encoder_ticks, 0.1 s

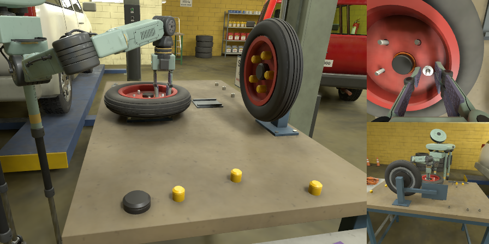R joints 40 103 -76 105 -73 99 -41, 677 119 90, -1 1 -100, 94 33 -1, 31. Torso joints 619. Base. Camera 885 -872 357, -12 93 -35, 99 14 3
2502,3219,1181,3244,1215,3179,1582,31,619,0,0,2048

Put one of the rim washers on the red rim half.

2497,3236,1200,3232,1235,3195,1584,36,619,0,0,2048
